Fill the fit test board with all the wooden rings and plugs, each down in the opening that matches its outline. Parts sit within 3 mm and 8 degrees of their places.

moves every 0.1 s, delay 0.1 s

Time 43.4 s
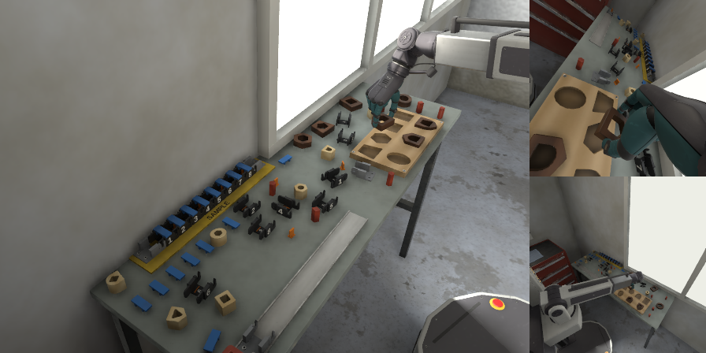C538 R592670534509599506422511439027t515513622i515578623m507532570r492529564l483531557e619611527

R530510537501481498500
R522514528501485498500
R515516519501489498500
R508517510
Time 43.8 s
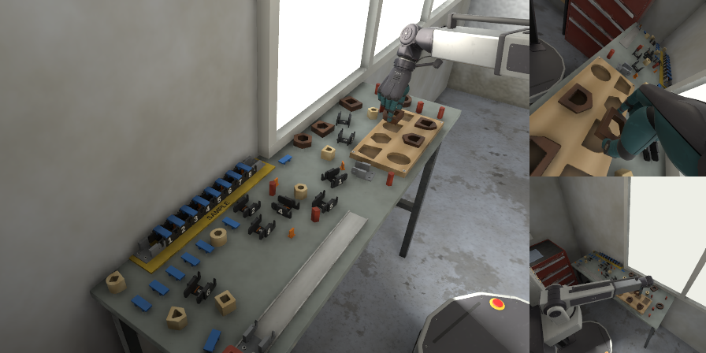C538 R603674548508599510440513421027t515513622i515578623m507532570r492529564l483531557e625614545

R503515504500498499500
R500509502500499499500
R500504501
hold
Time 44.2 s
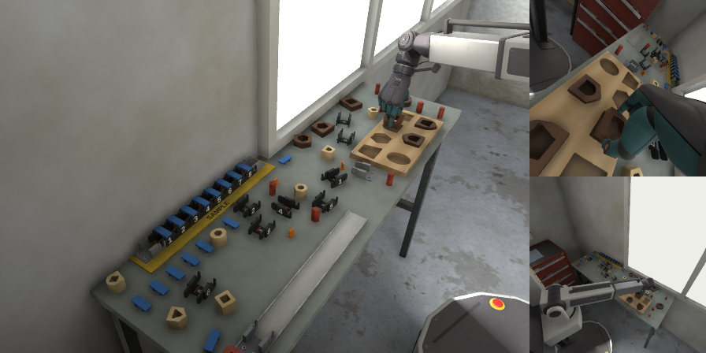C538 R605679550509599510443513419027t515513622i515578623m507532570r492529564l483531557e625619548

hold
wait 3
R499500500
hold
R500500500
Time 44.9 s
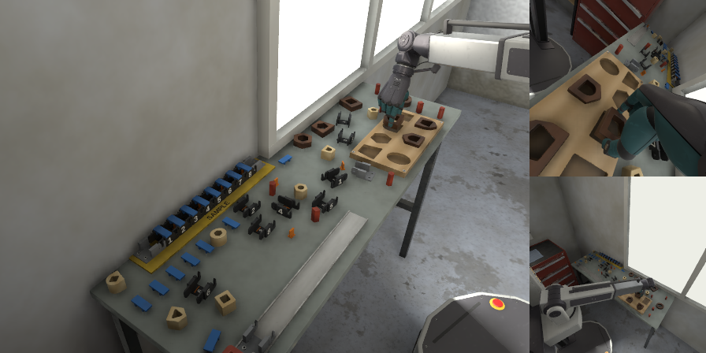C538 R605680550509599510443514419027t515513622i515578623m507532570r492529564l483531557e625619548

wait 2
R501505501500499501500
R502509501
R502508501500499500500
R501505501t500521495r500500498
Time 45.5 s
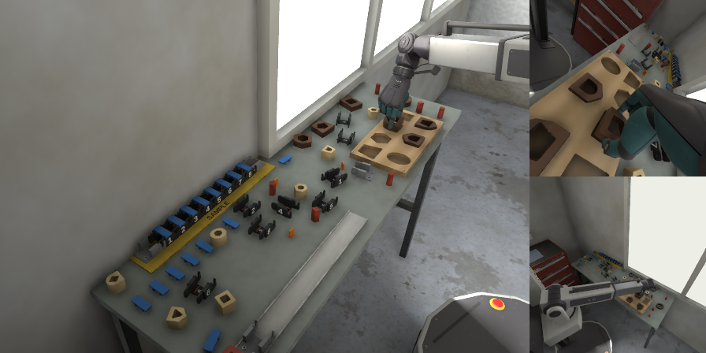C538 R605682550508599510444513418027t515513622i515578623m507532570r492529564l483531557e625621548

R499502500
R498501498499500501500
R499501499497500503500
R501502501494500505500t500520496i502478497
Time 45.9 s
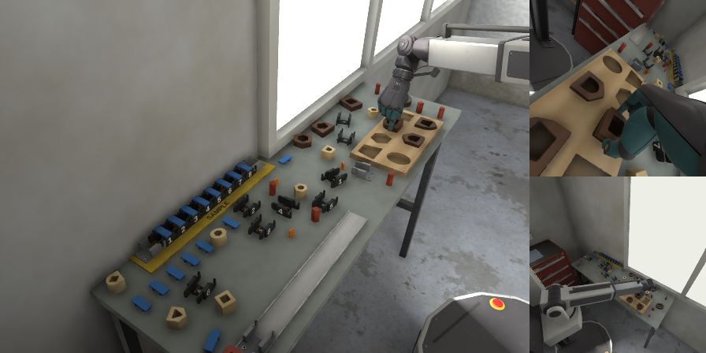C538 R605683550508599510444513418027t515512622i515577623m507532570r492529564l483531557e625622548

R501502502493500506500t500519496i502481497
R501502502493500506500t500517497i503482498
R501502502t500516497i503483498
Rt500515497i502484498
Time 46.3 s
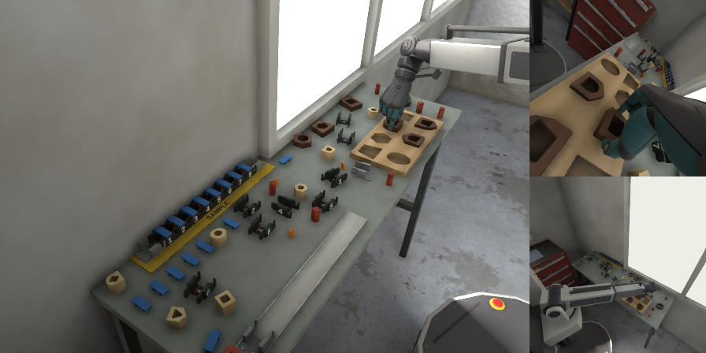C538 R605684550500600502444502417028t515512623i515577623m507532570r492529564l483531557e628625553

R500501500499500500500
R500500500t499516497i501483498
hold
hold
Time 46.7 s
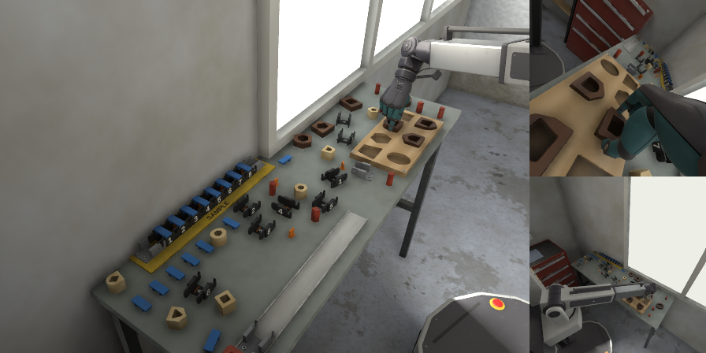C538 R605684550500600500444500417028t515512623i515577623m507532570r492529564l483531557e629626554

Rt500511498i501488499r500500499
R500499500t500504500i500496500
Rt500499500i500501500r499500500
Rr499500500
Ri500501500r500500499
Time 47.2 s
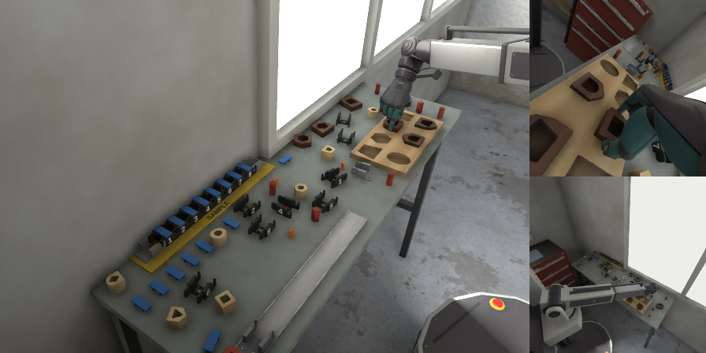C538 R605684550500600500444500417030t515510623i515579623m507532570r492529564l483531557e629626554

Rt500499500r500500499
Rt500497500i500503500
Rt500494499i500508499m500501505r500500503l500500503
Rt500494499i500508499m500502509l500500505
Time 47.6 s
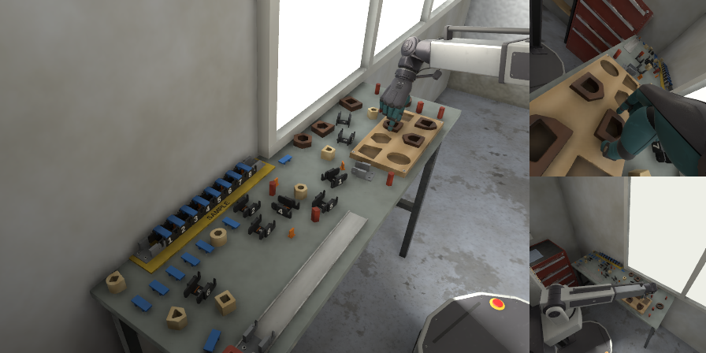C538 R605684550500600500444500417033t515508623i515581623m507532570r492529564l483531557e629626554

Rt500498500m500502509r499501509l500501510
Rt500501500m500503509l500501506
Rm499502507
Rt500502500m499501506r500501503l500500504
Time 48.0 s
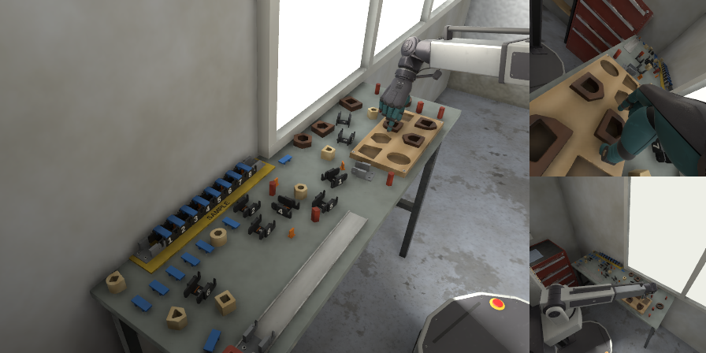C538 R605684550500600500444500417041t515505622i515588622m507535581r491530573l482531565e629626554

Rm500501504r500501503l500500505
Rr500501503
Rr500501502l500501502
Rl500501502
R500498501t500501500i500499501
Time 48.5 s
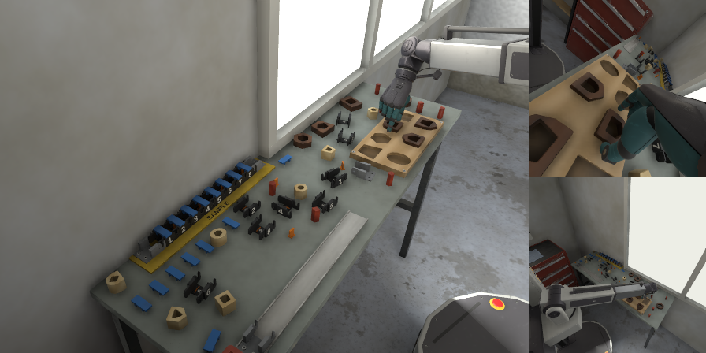C538 R606684550500600500444500417041t515507622i515588622m507536586r491531578l482531569e629626554

R498489500t500498500i500502500
R493479499500500501500
R479474495501500502500
R464475492502500503500
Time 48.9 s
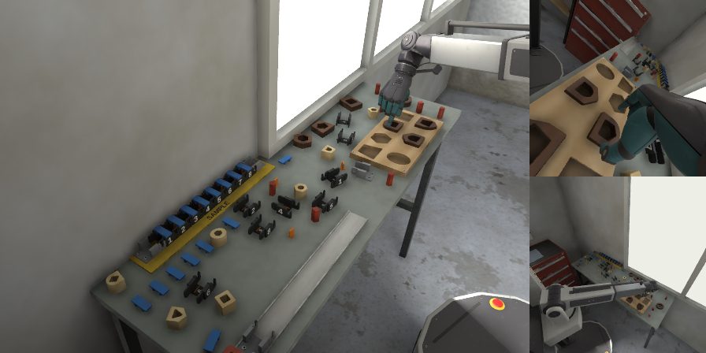C538 R603678550499600500444499417043t515505622i515590622m507537586r491531578l482532570e628622553

R449483488503501504500
R439490486503501505500
R435496485503501505500
R435498485503501506500
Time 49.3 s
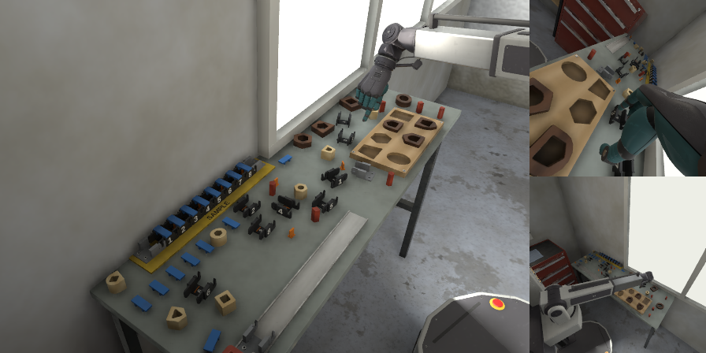C538 R581671544493600504443500418043t515505622i515590622m507537586r491531578l482532570e613615548

R435500485503501506500
R436502486504501506500
R440503487504501505500
R444504487503501505500
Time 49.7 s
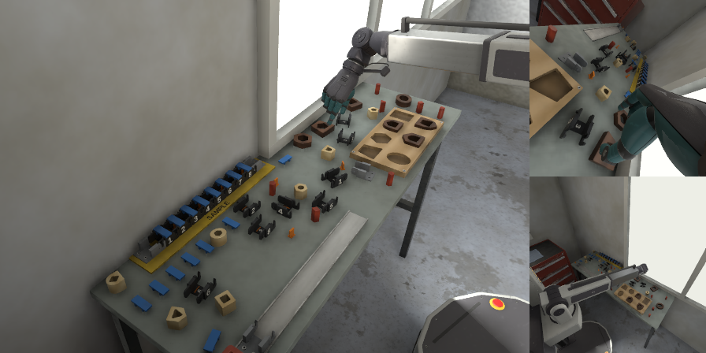C538 R553671538487599510442500419043t515505622i515590622m507537586r491531578l482532570e592615541

R455505490502501505500
R465507493502501504500
R475509495502501503500
R483510496
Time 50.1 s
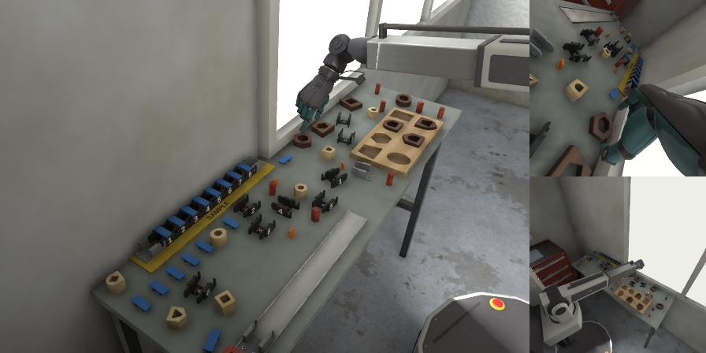C538 R535674534482598513441500419043t515505622i515590622m507537586r491531578l482532570e576617536

R492507498
R498502500500500501500
hold
hold
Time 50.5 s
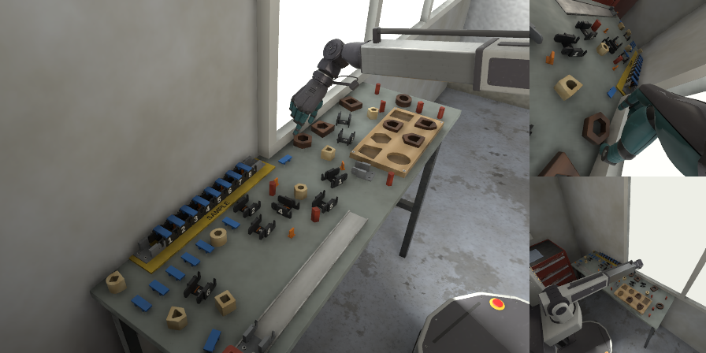C538 R531676533481597514441500420043t515505622i515590622m507537586r491531578l482532570e572620534

hold
hold
R501500501
R501500502
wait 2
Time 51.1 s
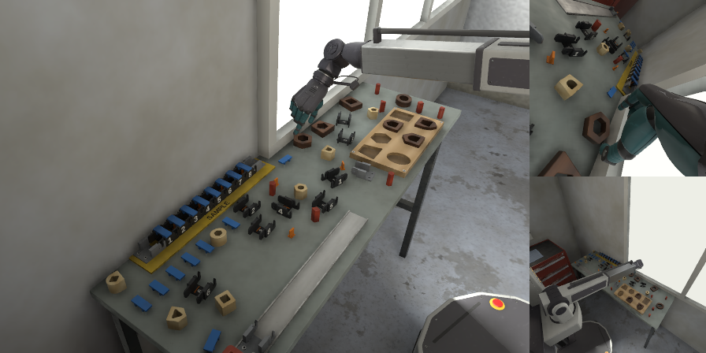C538 R531676533481597514441500420043t515505622i515590622m507537586r491531578l482532570e573620534

hold
R501513500t500503500i500497501
R502526500t500507500i500493501
R502528501t500510500i500490501
R501521501t500509500i500489501
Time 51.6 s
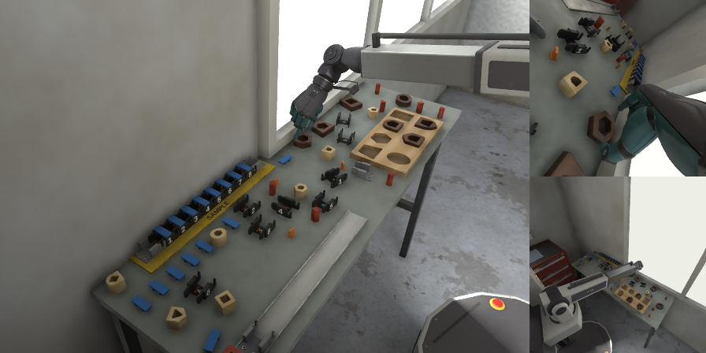C538 R532682533481597514441500419039t515507622i515587622m507537586r491531578l482532570e573625534

R500511501t500506500i500491500
Rt500499500i500499500
R501501501t501505499i501491500m500499498r500499497l501500498
Rt501514497i502483499m500498496r500499496l502499496
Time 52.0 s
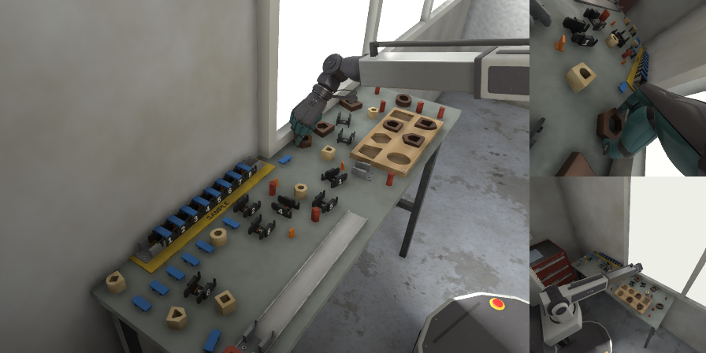C538 R532687533481597514441500420031t515512623i515581623m507537586r491531578l482532570e573630535

Rt501518497i502481499m500498496r500499496
Rt501520496i502478497m500498496r500499496l502500496
Rt501521496i502478497m500498496r500499496l502500496
Rt502521496m500499496r500499496l501499496
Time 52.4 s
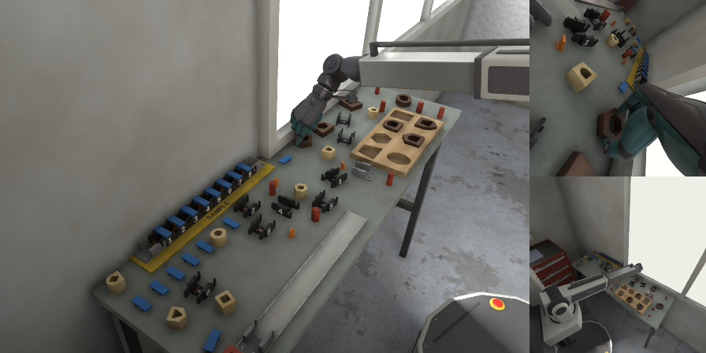C538 R532687533481597514441500420028t515513622i515578623m507534582r492530574l483531565e573630535

Rm500499496r500499496l501499496
Rm500499496r500499496l500499496
R500499500m500499496r500499496
R500492500m500499496r500499496l500500498
R501484501m500499496r500500496l500501499
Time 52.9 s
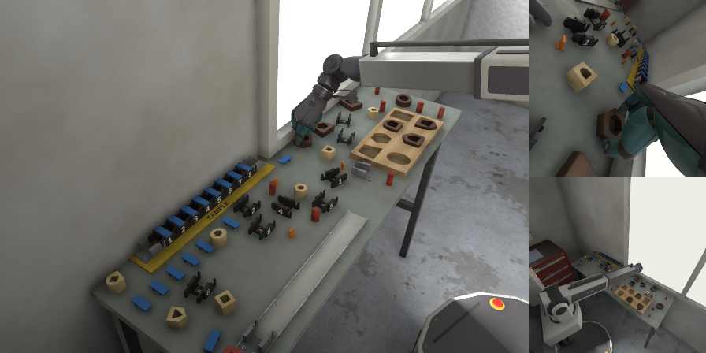C538 R532687533481597514441500420027t515513622i515578623m507533576r492529569l483530559e573630534

R504477501
R509473501501502500500m500500497r500500497l500501499
R522470500502506500500
R535470500502509500500m500501498r500500497
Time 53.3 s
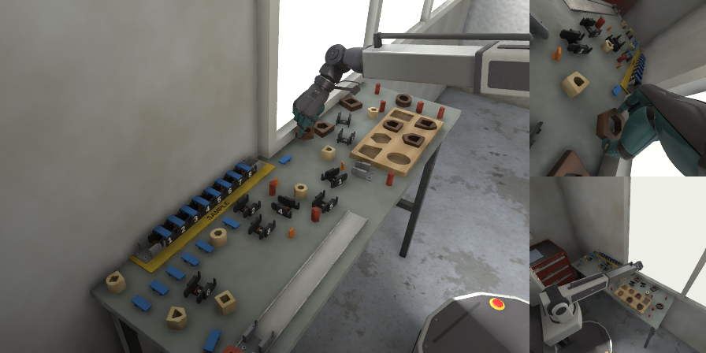C538 R533679533481597515440500420027t515513622i515578623m507532572r492529566l483531557e575622534

R548478500502512500500
R557489500503514499500
R561496500504515498500
R562499500504515498500
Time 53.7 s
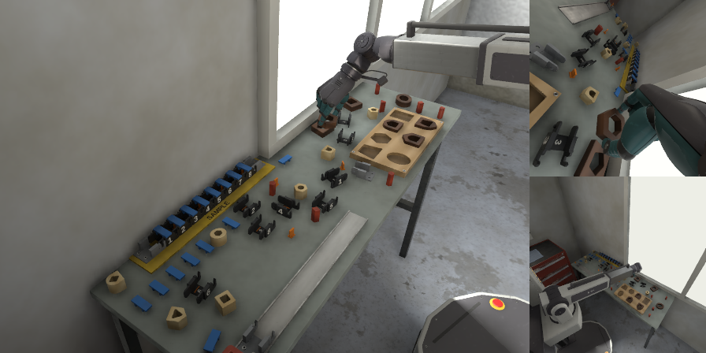C538 R552669533484596521427503431027t515513622i515578623m507533570r492528564l483531557e595613527

R559502500504515498500
R556505501503514498500
R547508501503512498500
R538511501502510498500
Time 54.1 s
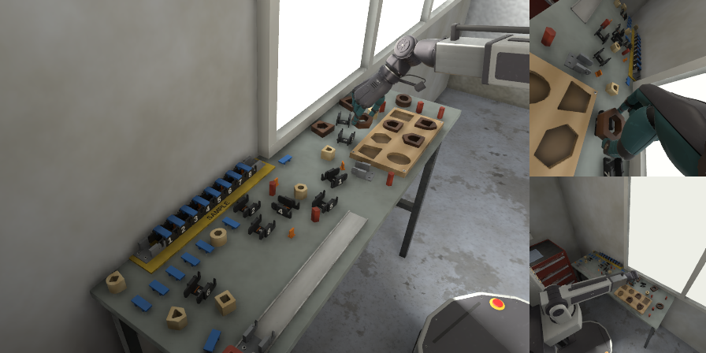C538 R578670533492595529414508449027t515513622i515578623m507533570r492528564l483531557e619612517

R527514501501507498500
R519516501501505498500
R510516501
R504514500
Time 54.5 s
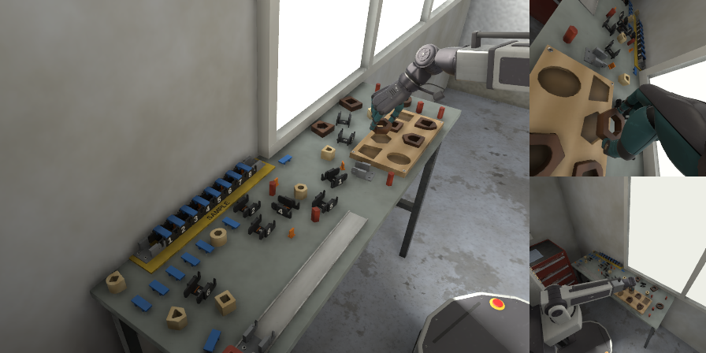C538 R591675534497595532409511460027t515513622i515578623m507533570r492528564l483531557e630616512

R500509501
hold
hold
hold
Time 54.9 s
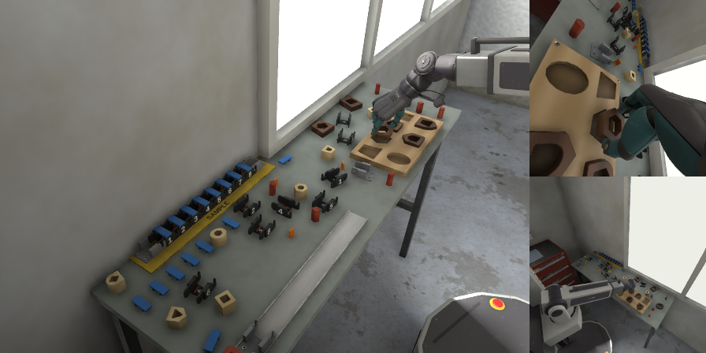C538 R592679534498595532409512460027t515513622i515578623m507533570r492528564l483531557e630619512

hold
R500505501500499500500
R501509501500498500500
R501508501
R500504501
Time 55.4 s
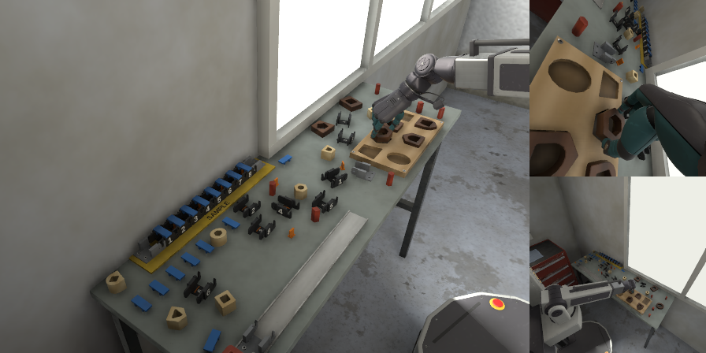C538 R592682534497595532410512459027t515513622i515578623m507533570r492528564l483531557e630621513

R499502499
R498501498
R499502500497500502500
R501502502494500505500t500521496
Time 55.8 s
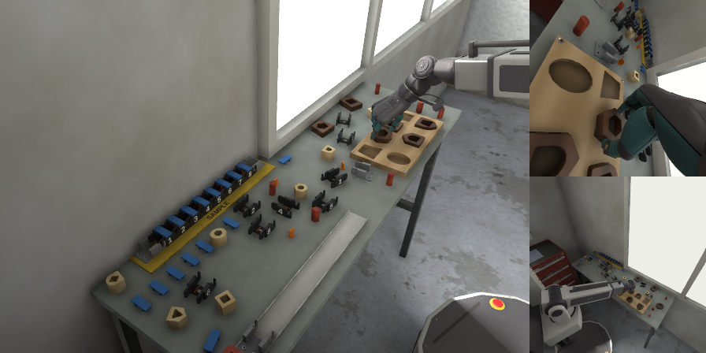C538 R592682533497595532410511458027t515513622i515578623m507533570r492528564l483531557e630622512

R501503503492500506500
R501503503493500505500t500520496i502481498
R501502503495500503500
Rt501518496i502482498
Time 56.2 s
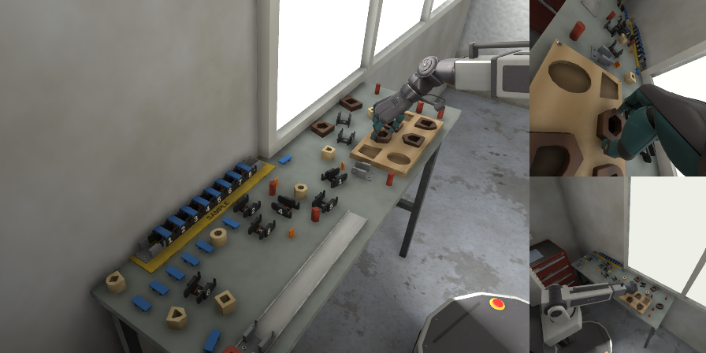C538 R592684534490597523409501458028t515513622i515578623m507533570r492528564l483531557e633624517

R500501501t501520496i502481498
R500501501t501521495i502479497
Rt501522495
hold
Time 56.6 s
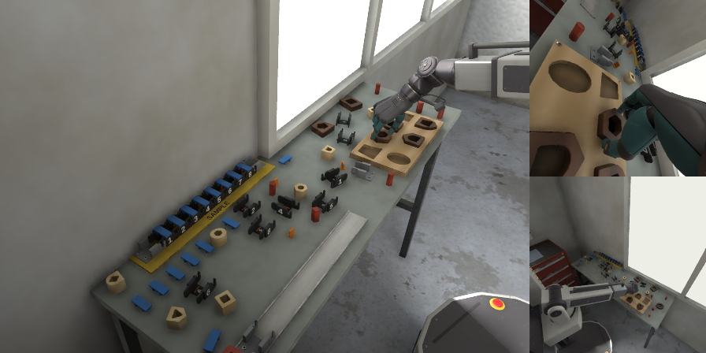C538 R592684534490597522409500458027t515513622i515578623m507533570r492528564l483531557e633625518

Rt501520496
hold
R499500501
hold
Rt500519496i502481498
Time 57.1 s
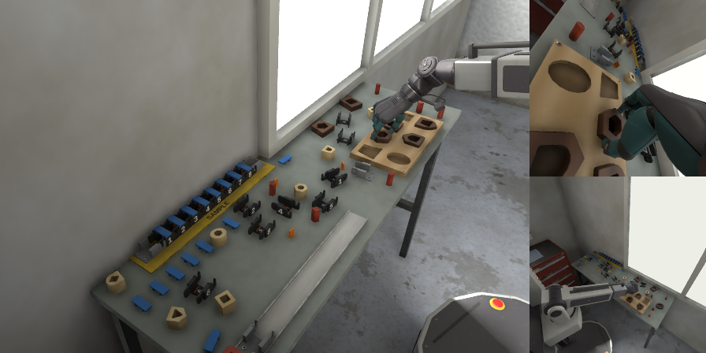C538 R592684534490597522409500458027t515513622i515578623m507533570r492528564l483531557e633625518

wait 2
Rt500509499i501490500r500500499
Rt500499500i500499500r500500501
Ri500501500r499500500
R499500501r500500499
Rt500500499i500501500r500500499
Rt500499500i500501500
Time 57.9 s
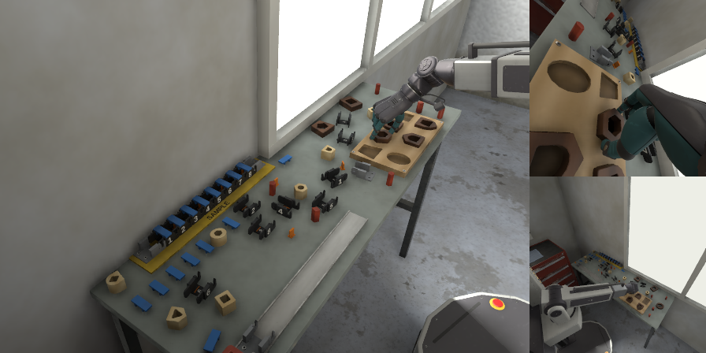C538 R592684534490597522409500458030t516511623i515580623m507533570r492528565l483531557e633625518

Rt500496500i500505500m500500501r500500501
Rt499493499i500508499m500501508r500501506l500500502
Rt499495499m500502509l500500509
Rt499499500m500502509r499502509l499501507
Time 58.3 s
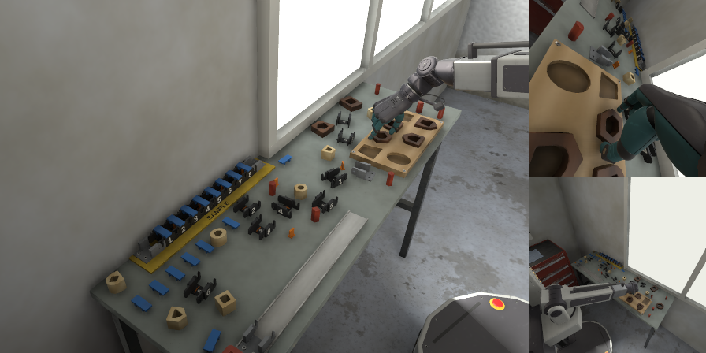C538 R592684534490597522409500458039t515505622i515586623m507533574r492529568l483531558e633625518

R501495501t500500501i500502500m499503508r499502508l499501507
R502484503m499502507l500501505
R506476511499503500500i500501500m500501506l500501505
R512475524497508499500t500501500m500501502l500501504
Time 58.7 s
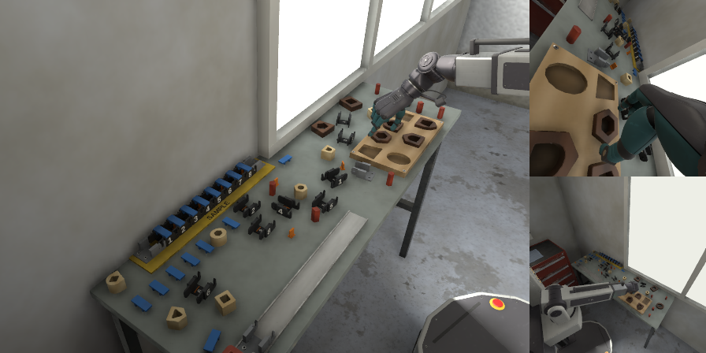C538 R592679535490597522409500458043t515505622i515589622m506536584r491531577l482532567e633622518

R519479539496513499500m500500502r500500501
R525486551495516499500
R529492557494519498500m500500501
R530496559494520498500l500500501
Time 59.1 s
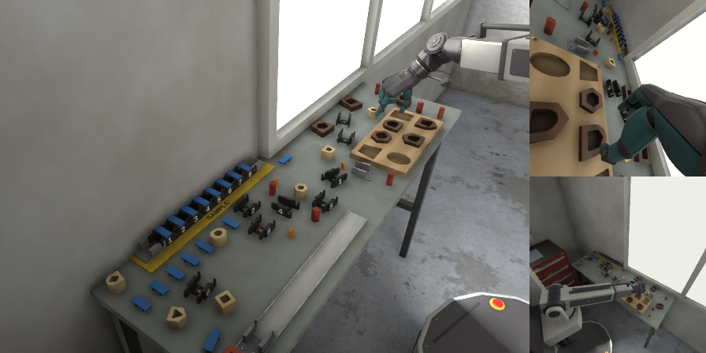C538 R601672552495599517403499477042t515505622i515589622m506536587r491531578l482532570e639615530

R531499560494520499500
R531501560494519500500
R530502557495519500500
R528504553495518500500
